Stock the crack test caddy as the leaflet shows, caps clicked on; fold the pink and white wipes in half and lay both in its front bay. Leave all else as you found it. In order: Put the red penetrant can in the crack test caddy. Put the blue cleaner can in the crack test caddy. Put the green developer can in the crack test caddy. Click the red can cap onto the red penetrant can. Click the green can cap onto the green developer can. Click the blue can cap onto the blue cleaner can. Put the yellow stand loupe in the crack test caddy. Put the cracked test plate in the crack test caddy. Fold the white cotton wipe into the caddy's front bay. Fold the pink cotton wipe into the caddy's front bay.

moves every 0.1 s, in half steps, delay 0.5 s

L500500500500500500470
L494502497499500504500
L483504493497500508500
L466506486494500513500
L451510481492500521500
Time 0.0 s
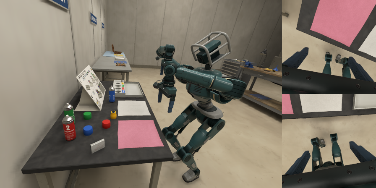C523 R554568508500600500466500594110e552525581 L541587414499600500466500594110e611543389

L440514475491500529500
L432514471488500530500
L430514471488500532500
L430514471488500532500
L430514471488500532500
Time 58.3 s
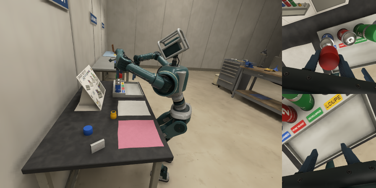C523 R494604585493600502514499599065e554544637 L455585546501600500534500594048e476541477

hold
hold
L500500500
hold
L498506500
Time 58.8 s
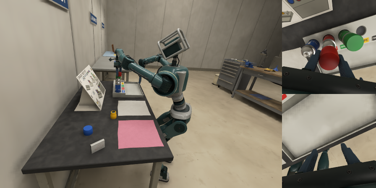C523 R507611587499600500508500600065e560548641 L452586560500600500535500594048e479543490

L494518499500502498500
L492528497
L494532497500500500500
L498532500
L502532500
L500528500
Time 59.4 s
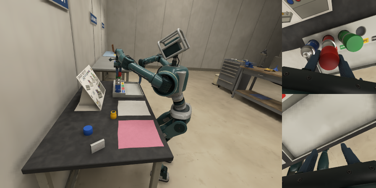C523 R507611587500600500508500600065e559548641 L452588559500600500535500594048e479544490

L500524500
L500520500
L500518500
L500518500
L500518500
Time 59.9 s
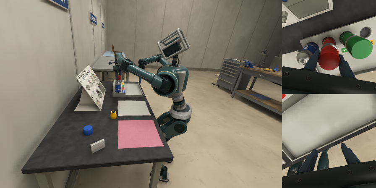C523 R507611587500600500508500600065e559548641 L451596559500600500535500594050e477548489

L500512500
L500500500
L500488500
L500476500
L500474500
L500486500
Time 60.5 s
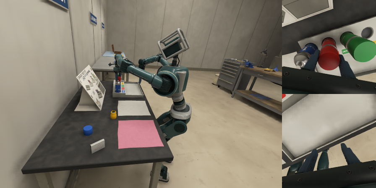C523 R507611587500600500508500600065e559547641 L451598559500600500535500594051e476549489

L500494500
hold
hold
hold
L500506500
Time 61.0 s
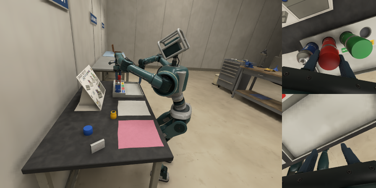C523 R507611587500600500508500600065e559548641 L451594559500600500535500594051e477547489

L500512500
L500514500
L500514500500500500514
hold
L500502500
hold
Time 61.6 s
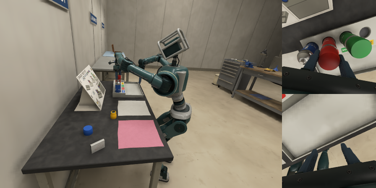C523 R507611587500600500508500600065e559547641 L451595559500600500535500594051e477548489

hold
hold
R489494492 L500486500
R477486482 L498470498500500500513
R463476467 L492452488500498500500
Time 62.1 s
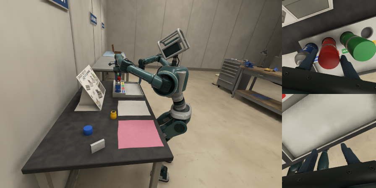C523 R507611587500600500508500600065e559547641 L451597559500600500535500594065e476549489

R451468455e444472461 L482444476500496500500
R443462447e438466450 L466452453500492500500
R437460442 L453472433500490500500e492482454
R434458439 L447496425500488500500
R434458441 L445516423500488500500
R435460443502500500500 L449534426500490500500
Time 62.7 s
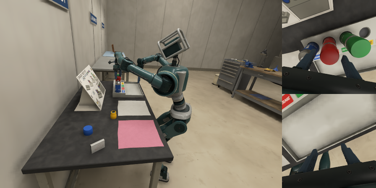C523 R501607582500600500508500600065e551544635 L450590558500600500534500594078e477545488

R435460441 L450542430500490500500
R439462444 L455544437498490500500
R446466451 L461542444498490500500
R460474464e476488451 L471532458500494500500
R474482475 L481522472500496500500
